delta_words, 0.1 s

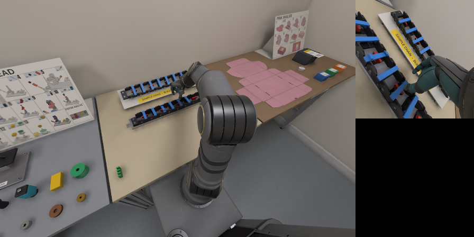R -6 456 518, -2 100 3, -67 -3 74, 21, tips 13 16 105, 13 62 105, 5 36 62. Base. Head -27 52. Camera 1375, 0 78 62, 100 0 0

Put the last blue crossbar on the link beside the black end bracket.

R left 1 tipaway 0 open 1t500500500i500500500m500500500 B500498500
